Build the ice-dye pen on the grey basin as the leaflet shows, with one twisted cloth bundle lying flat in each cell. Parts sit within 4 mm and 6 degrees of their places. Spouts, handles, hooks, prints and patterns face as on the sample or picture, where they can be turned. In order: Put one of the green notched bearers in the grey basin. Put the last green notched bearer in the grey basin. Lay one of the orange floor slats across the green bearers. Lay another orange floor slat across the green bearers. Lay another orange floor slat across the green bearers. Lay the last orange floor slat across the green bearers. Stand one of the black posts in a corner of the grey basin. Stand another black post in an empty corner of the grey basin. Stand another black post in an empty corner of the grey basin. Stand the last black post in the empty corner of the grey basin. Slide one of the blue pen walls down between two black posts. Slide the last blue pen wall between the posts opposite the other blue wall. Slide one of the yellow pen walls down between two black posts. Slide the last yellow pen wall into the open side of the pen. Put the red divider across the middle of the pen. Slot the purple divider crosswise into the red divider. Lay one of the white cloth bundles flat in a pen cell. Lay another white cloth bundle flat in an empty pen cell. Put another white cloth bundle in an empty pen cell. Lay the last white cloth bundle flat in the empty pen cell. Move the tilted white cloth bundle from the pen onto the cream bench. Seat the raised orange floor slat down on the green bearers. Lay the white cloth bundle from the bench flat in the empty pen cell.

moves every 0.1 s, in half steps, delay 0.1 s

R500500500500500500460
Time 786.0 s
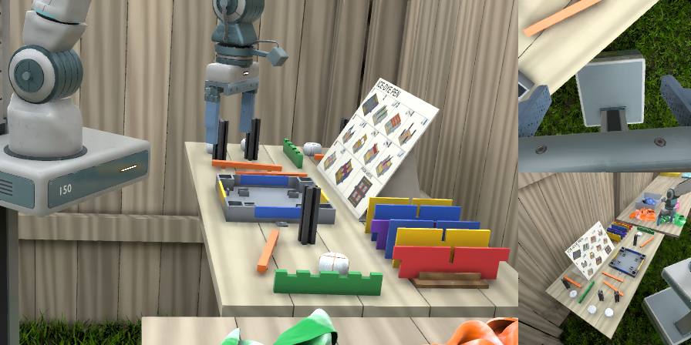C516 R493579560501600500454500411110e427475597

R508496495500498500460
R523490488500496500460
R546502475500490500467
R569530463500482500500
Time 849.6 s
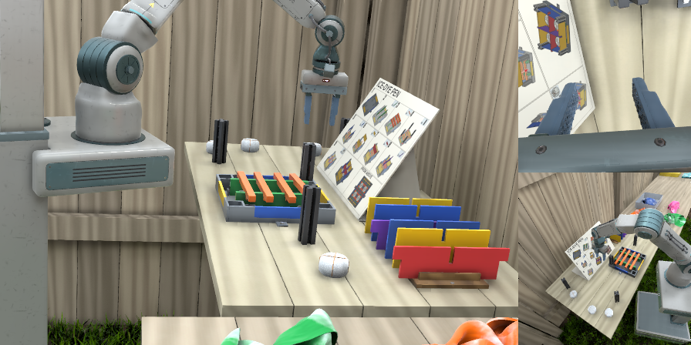C516 R547598701500600508400501492054e470498696

R536492638518514501500
R536496636518514501500e521550537
R538496636518514499500
R538498638518514499500
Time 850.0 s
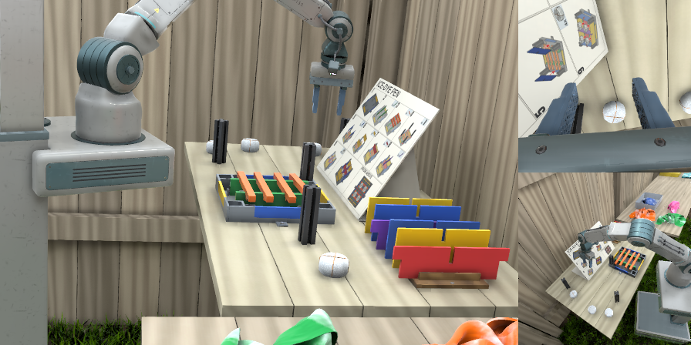C516 R554597729501598519400500501054e474507703

R542500635518514499500
R545502631516514499500
R549508623514512497500
R554514608514512497500
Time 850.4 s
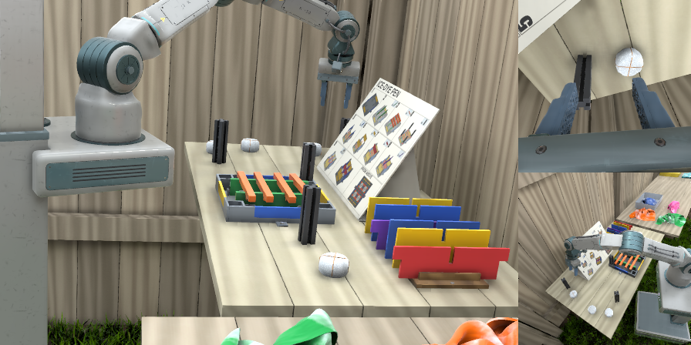C516 R562596756503596529401500511054e480520709

R553522572512510497500
R548532527510506499500
R534530498506504498500
hold
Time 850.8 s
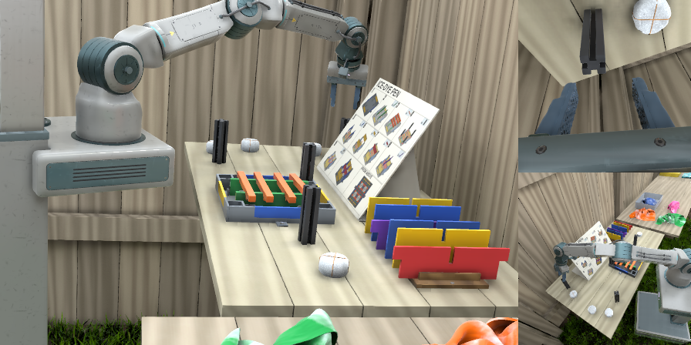C516 R571601772506593536401500517054e491539709

hold
hold
R502500498
hold
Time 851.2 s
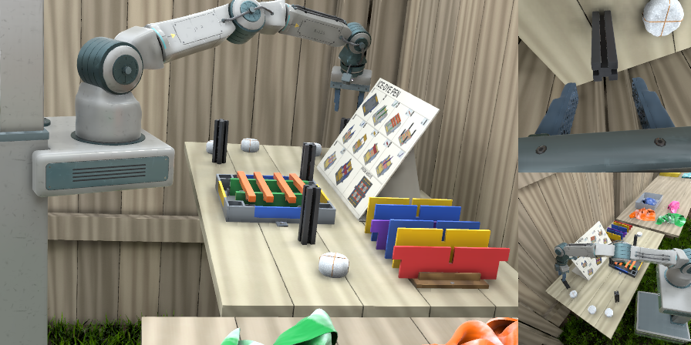C516 R573603771507593537402500518054e492540708

hold
R498518500500502500500
R496536500500506500500
R496546500
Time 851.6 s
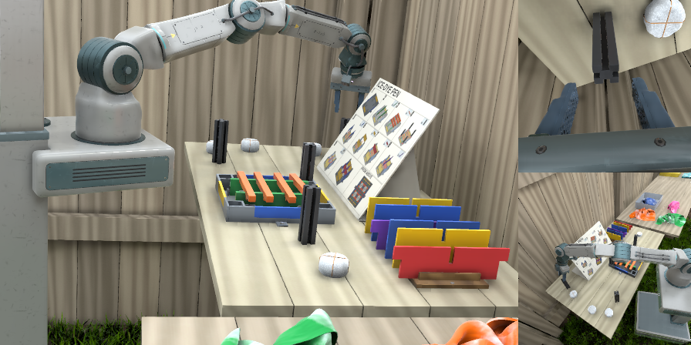C516 R573605770507593537402500519054e492540708

R500544500500504500500
R500542498
R500540500
R498524500
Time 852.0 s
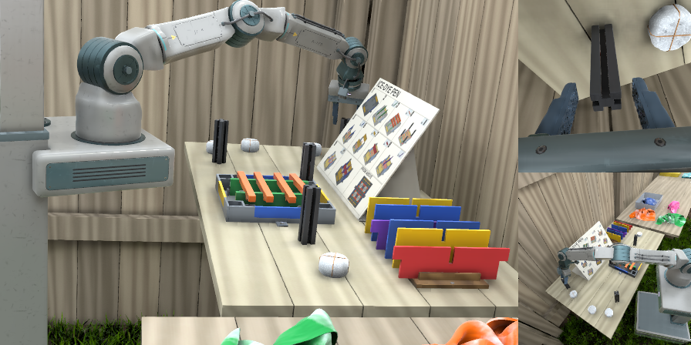C516 R573613770508593537402500521054e491542710

R500510500
hold
hold
R500500500500500500460
R500500500500500500460
